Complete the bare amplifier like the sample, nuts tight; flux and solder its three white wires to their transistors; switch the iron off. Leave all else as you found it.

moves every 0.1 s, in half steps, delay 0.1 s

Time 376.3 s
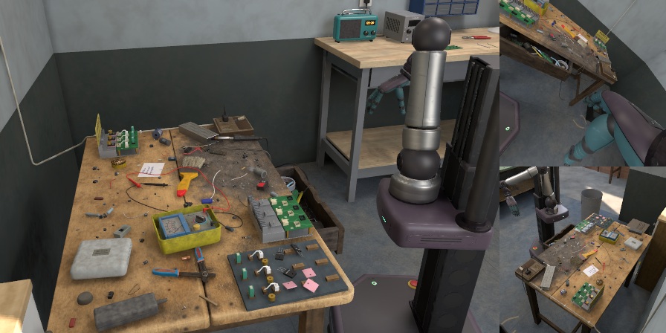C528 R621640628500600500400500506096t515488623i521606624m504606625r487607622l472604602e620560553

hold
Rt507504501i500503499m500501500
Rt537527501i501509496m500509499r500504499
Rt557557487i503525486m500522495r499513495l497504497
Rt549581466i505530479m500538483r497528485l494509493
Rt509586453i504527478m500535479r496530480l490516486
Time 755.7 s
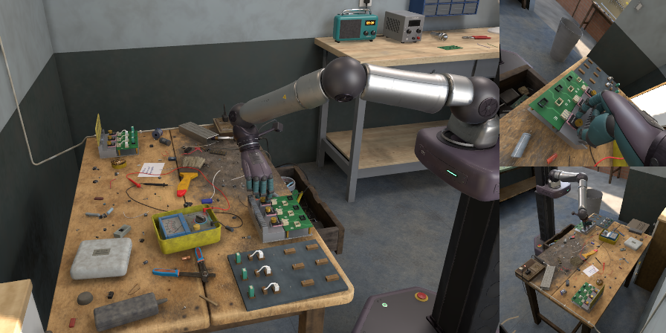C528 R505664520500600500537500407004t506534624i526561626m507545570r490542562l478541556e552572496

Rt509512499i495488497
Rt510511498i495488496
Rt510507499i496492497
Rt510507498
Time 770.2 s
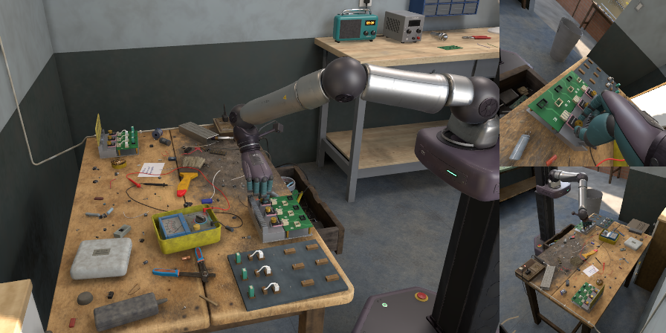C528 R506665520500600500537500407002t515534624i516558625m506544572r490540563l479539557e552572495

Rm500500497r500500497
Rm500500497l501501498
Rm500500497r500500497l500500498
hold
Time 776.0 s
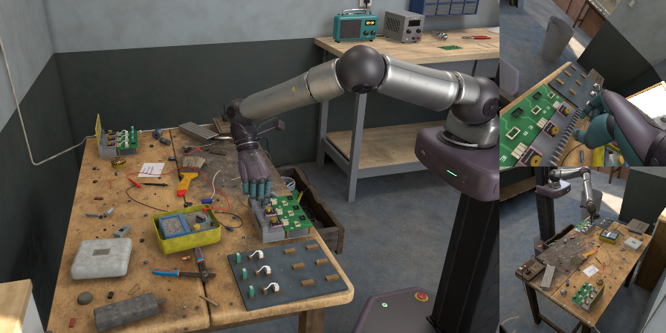C528 R503654493500600500532500405012t515528625i515565625m507544574r490540566l479539559e559562479

R489518367500508500500
R491528384500508500500
R492534404
R496538431
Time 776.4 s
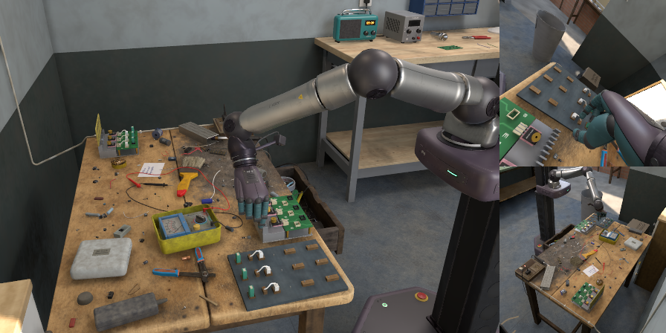C528 R501656475500600501528501404012t515528625i515565625m507544574r490540566l479539559e562563472

R498538456499502502500
R498532477499502502500
R499522492
R501514498
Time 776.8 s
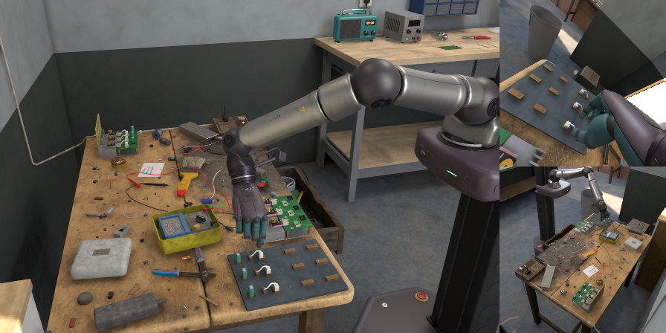C528 R500663466500600500526500403012t515528625i515565625m507544574r490540566l479539559e562567469

hold
hold
hold
hold
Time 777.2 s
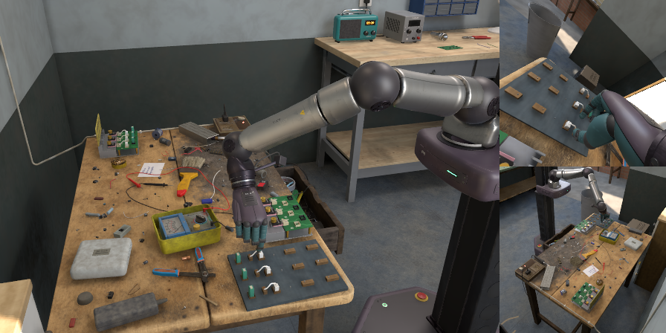C528 R500664466500600500526500403012t515528625i515565625m507544574r490540566l479539560e562568469

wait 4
R502498504
hold
hold
hold
R502498501
hold
hold
R504504501
R509512502
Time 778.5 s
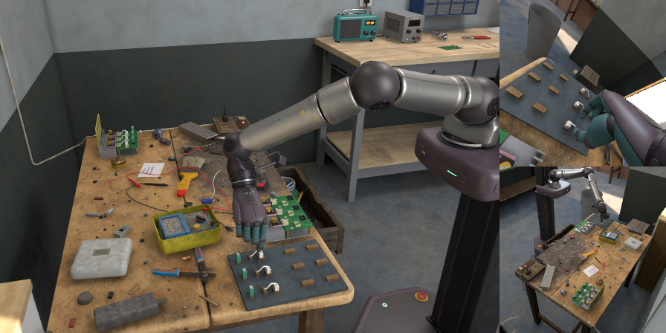C528 R500664466500600500526500403012t515528625i515565625m507544574r490540566l479539559e562568469

R513524503e498518493
R517532504
R515534505
R513532503
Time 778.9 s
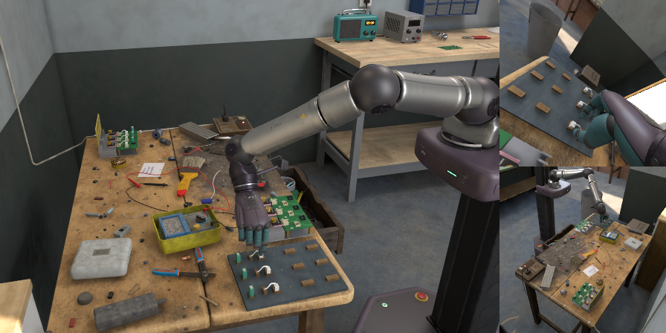C528 R502668466500600500526500403012t515528625i515565625m507544574r490540566l479539560e562570468

R509524502
R504516501
hold
hold
